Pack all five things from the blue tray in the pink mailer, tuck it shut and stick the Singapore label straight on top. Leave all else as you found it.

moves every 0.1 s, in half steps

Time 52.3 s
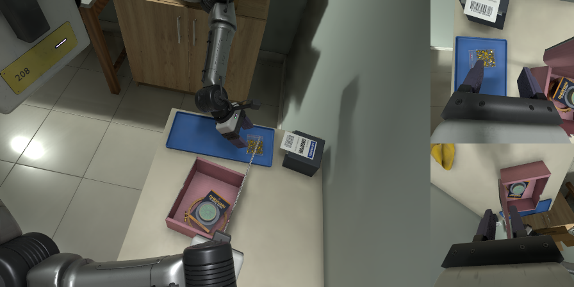C558 R512651280512594532407500536030e427628267 L538682374566573480471500404066e510614457

L559536556499472496500
L543526540499478496500
L523514521
hold
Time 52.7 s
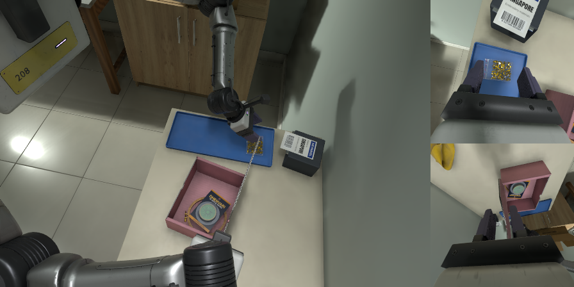C558 R512651280512594532407500536030e427628267 L550689385570571492489500401066e509617459

L500500502
hold
hold
hold
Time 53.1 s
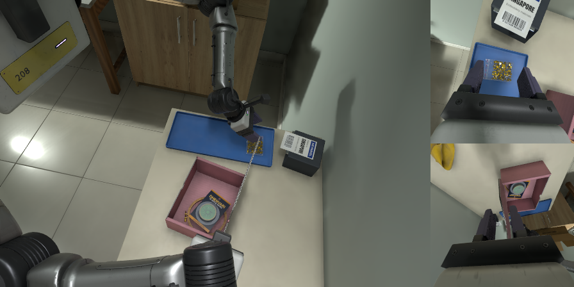C558 R512651280512594532407500536030e427628267 L550689385570571492489500401066e509617460

L508518497500500500506
L518538498
L520552499
L519554496
